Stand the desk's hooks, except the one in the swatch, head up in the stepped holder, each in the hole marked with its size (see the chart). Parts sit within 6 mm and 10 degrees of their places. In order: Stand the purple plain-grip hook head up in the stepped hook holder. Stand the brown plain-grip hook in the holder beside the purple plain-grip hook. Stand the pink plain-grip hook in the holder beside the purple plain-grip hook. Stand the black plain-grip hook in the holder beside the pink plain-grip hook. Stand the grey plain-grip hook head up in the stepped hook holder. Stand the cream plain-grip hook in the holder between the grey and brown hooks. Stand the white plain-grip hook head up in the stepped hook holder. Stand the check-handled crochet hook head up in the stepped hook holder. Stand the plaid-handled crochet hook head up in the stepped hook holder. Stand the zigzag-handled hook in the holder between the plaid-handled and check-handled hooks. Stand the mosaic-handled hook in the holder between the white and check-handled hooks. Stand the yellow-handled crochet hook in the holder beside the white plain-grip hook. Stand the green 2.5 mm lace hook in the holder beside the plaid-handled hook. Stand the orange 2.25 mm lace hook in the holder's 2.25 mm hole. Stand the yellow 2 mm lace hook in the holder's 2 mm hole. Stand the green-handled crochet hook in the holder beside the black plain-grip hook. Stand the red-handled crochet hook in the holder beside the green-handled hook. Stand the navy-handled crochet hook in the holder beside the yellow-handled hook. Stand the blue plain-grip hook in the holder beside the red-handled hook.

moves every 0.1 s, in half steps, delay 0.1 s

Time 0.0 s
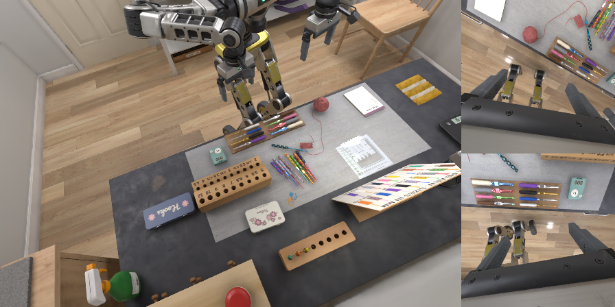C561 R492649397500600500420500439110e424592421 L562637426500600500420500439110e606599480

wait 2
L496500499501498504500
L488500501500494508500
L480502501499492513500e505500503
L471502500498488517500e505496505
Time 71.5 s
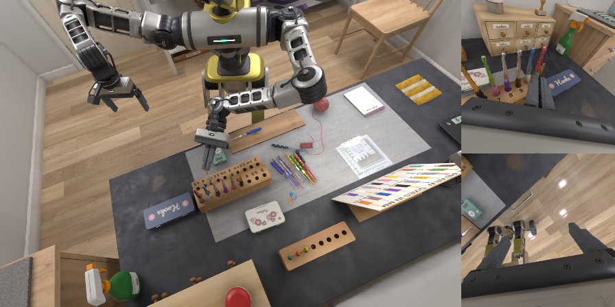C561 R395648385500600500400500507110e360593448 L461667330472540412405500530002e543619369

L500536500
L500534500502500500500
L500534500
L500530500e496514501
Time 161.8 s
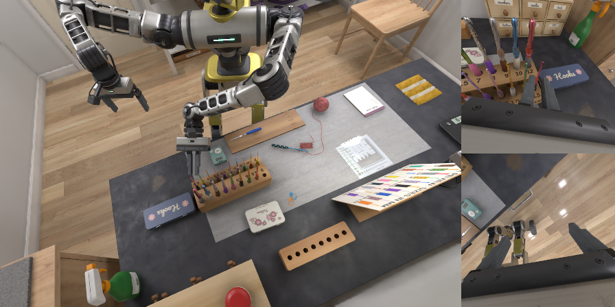C561 R395649385500600500400500507110e359592448 L450677332493553416401504511013e517616373

L526494568546532467500
L534502576546532467500e540464497
L539508581548532467500e533472499
L541514583547532465500e531482499
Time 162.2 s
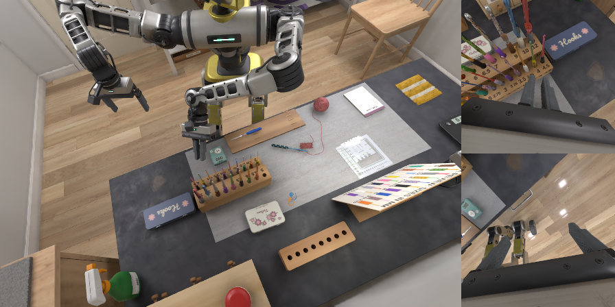C561 R395649385500600500400500507110e359592448 L455676345492576436407517532013e526608371

L545520582547532465500e526494498
L547526582548532467500
L549530579550532466500
L549534573549532464500
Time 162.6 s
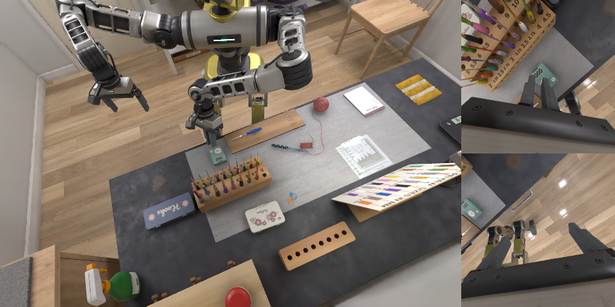C561 R395649385500600500400500507110e360592448 L465680364503595470426522563013e531606371

L548536567547532465500
L544540560546532467500
L542544550548532467500
L538546539542528468500
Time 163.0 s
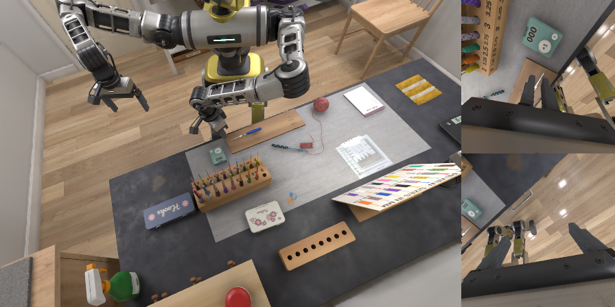C561 R395649385500600500400500507110e360592448 L475688378525597501448513585013e531613370

L531546528535524474500
L522534516523516484500
L510516506511508493500
hold
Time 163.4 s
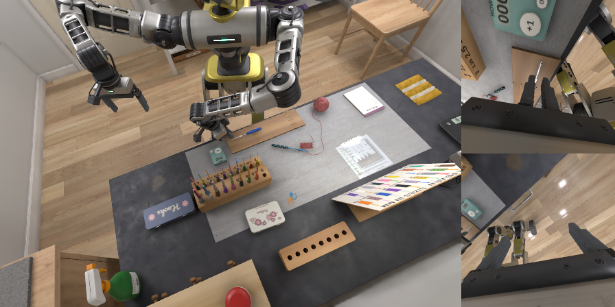C561 R395649385500600500400500507110e360592448 L481696383541590517463500593013e526622370

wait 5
L498500500
hold
hold
hold
L513518505e504500499
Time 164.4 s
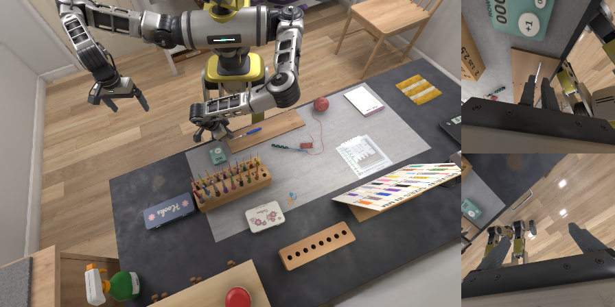C561 R395649385500600500400500507110e360592448 L481696383542589517463500593013e526623370

L527536510
L533544511
L531540509
L518526506
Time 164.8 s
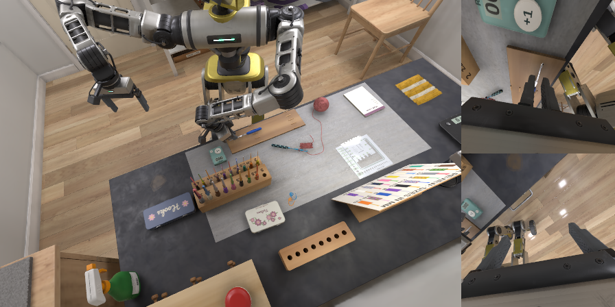C561 R395649385500600500400500507110e360592448 L485702385542589517463500593013e528624370

hold
hold
L500498500500500498487
hold
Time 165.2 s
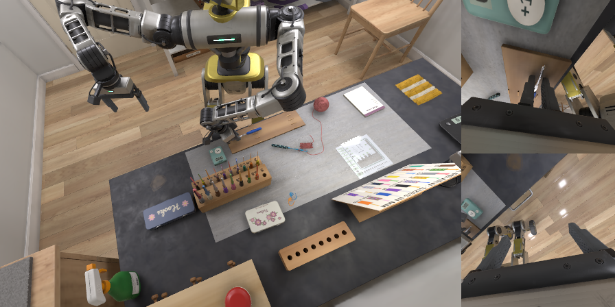C561 R395649385500600500400500507110e360592448 L488706385542589517463500593013e530626370

L500500500500500500500
hold
L500496500
L500480500498498502500
L502460498494496508500
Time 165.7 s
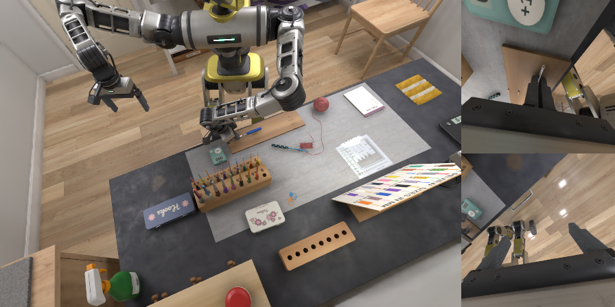C561 R395649385500600500400500507110e360592448 L488705385542589517463500593003e530626370

L508440490484492520500
L516428482473488535500
L525422468467484542500
L533422456465484543500
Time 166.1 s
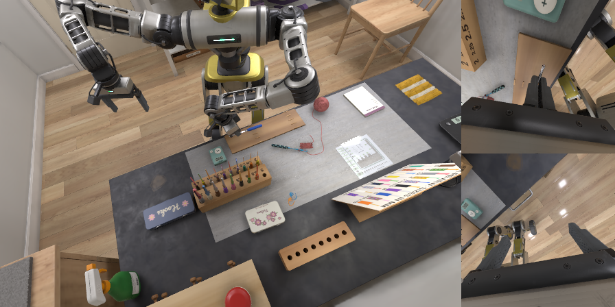C561 R395649385500600500400500507110e359592448 L489694383527596508458505591003e542617369

L539426444465484543500e634450539
L543430435465484545500e636466555
L545434428465482545500
L546438422465482545500
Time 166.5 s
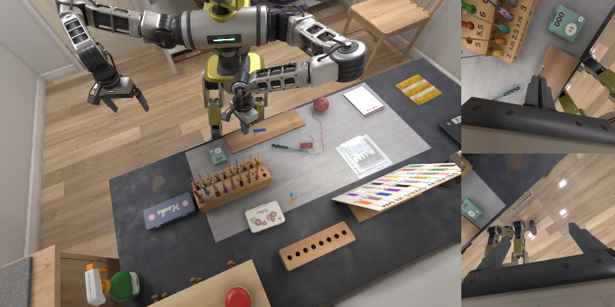C561 R395649385500600500400500507110e359592448 L497678372495598483445511582003e570606377

L545444418465484543500
L543450416465484543500
L538460415465484545500
L532466417465482545500
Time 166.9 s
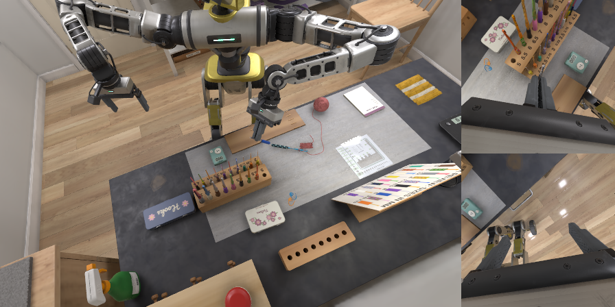C561 R395649385500600500400500507110e359592448 L506666355469585457431511572003e594610394

L523478423465482543500
L515486431466484541500
L506496445473488533500
L501502461479490525500
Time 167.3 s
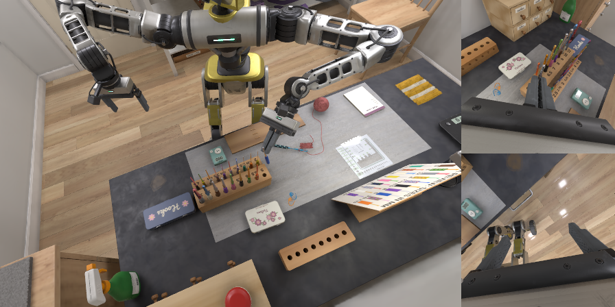C561 R395649385500600500400500507110e359592448 L512660338452558434421504561003e603620405

L499502480487494515500
L499500494
hold
hold
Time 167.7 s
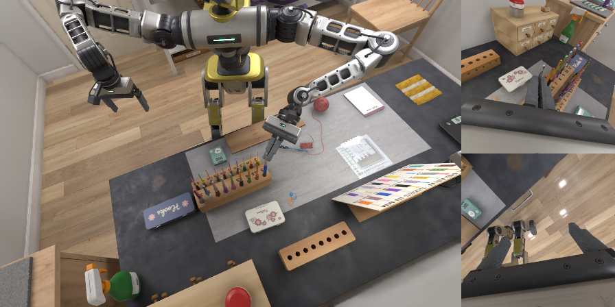C561 R395649385500600500400500507110e360592448 L512661333449545426418500557003e603625406

L500514500
L500526500e497506497
L498534500e497508495
L498534500
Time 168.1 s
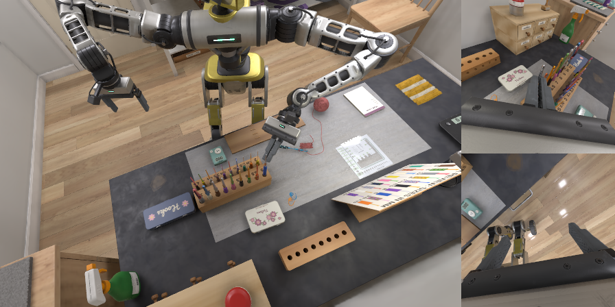C561 R395649385500600500400500507110e359592448 L512662333449545426418500557003e603626406

L500536500
L500532500
L500520500
hold
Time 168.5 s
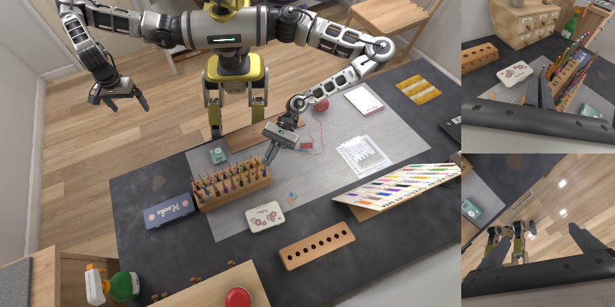C561 R395649385500600500400500507110e360592448 L511670333449545426418500557003e602629405

hold
hold
hold
L500500500500502500510
L500500500500500500507
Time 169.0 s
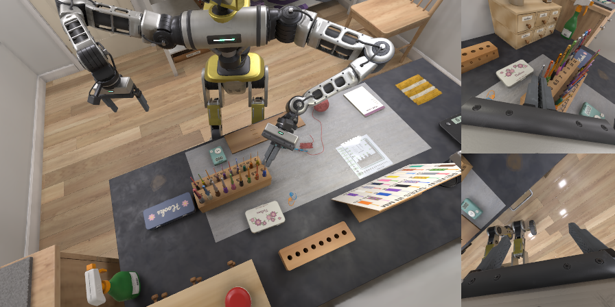C561 R395649385500600500400500507110e360592448 L511671333449545427418500557004e602629405

hold
hold
L506494509
L516486523
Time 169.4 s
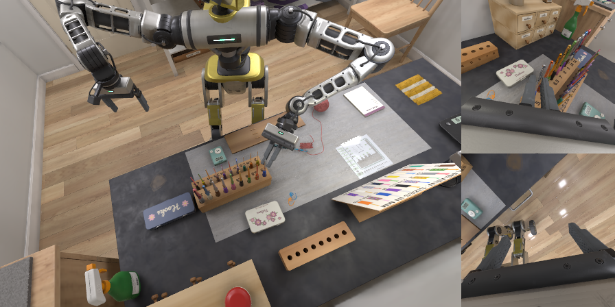C561 R395649385500600500400500507110e360592448 L512671333449545426418500557010e602629405

L527462531
L536432531
L540406524500500500540
L540396515500500500540
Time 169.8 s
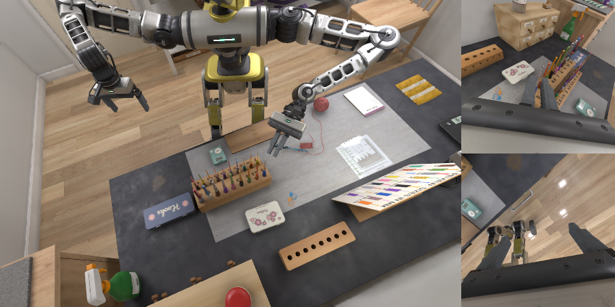C561 R395649385500600500400500507110e360592448 L517663339449545426418500557010e607625413

L537392510500502500540
L534388507502502500540
L534392505502500500540
L530402504500500500520
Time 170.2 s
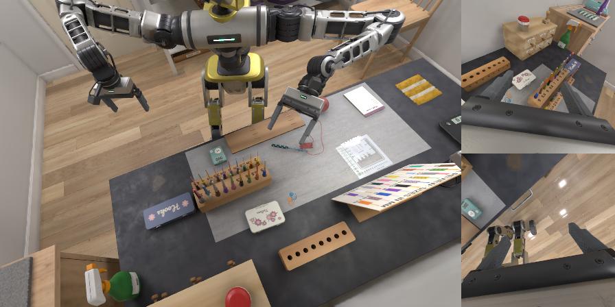C561 R395649385500600500400500507110e360592448 L526637342449545427418500557101e611619424

L521428503
L511466502
hold
hold
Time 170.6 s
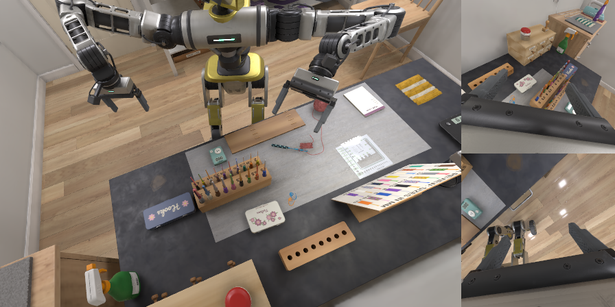C561 R395649385500600500400500507110e360592448 L530625342449545427418500557110e612617427

hold
L500500500
hold
hold
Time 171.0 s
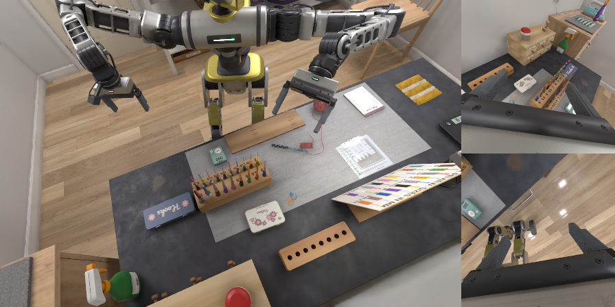C561 R395649385500600500400500507110e360592448 L530625342449545427418500557110e612617427

hold
hold
hold
hold
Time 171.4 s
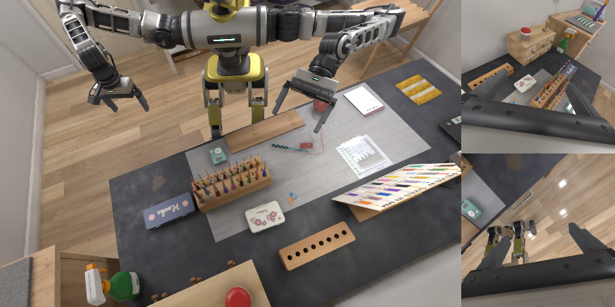C561 R395649385500600500400500507110e360592448 L530625342449545427418500557110e612617427

done
